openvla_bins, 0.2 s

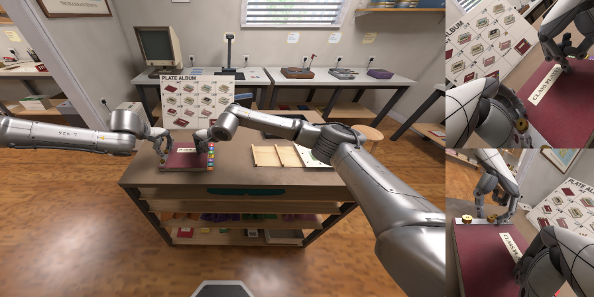R -109 17 688, -18 73 66, -63 -60 49, 0, tips 22 48 87, 18 53 135, 7 47 80, -11 44 72. L -262 9 681, -1 75 66, -34 62 -71, 34, tips 15 -26 134, 26 -76 135, 7 -76 135, -11 -44 69. Base. Head 0 42. Camera 517, 0 -74 -67

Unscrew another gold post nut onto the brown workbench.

128 128 128 128 128 128 0 128 128 128 128 127 128 128 128 128 128 128 128 128 128 128 128 169 165 83 128 128 128 128 128 128 128 128 128 128 128 129 128 128 128 128 128
